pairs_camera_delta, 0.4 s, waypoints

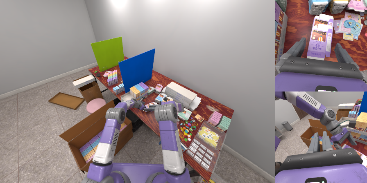R 106 138 778, -95 6 31, 19 -68 71, 14. L 94 167 1006, 62 27 74, 48 61 -63, 94. Camera 894, 0 -72 -70

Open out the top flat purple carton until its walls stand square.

R: position x=+13 y=+23 z=-35 rotation rx=-0.3 ry=-22.6 rz=-12.3 | L: position x=+0 y=-1 z=-1
